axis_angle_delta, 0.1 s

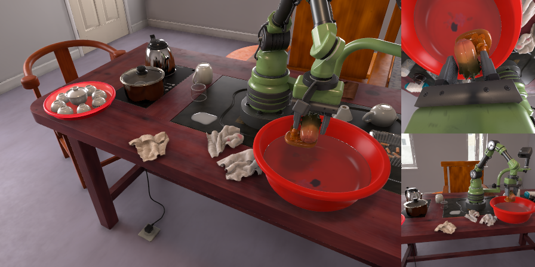R 205 241 183, 0 -1 -100, 33 -95 1, 48. Camera 784 471 593, -56 -57 -60, -69 72 -4

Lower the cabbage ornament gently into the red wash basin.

position: -0.6 4.9 -2.7; rotation: 0.42 0.07 0.91 1.1; gripper: 4.3
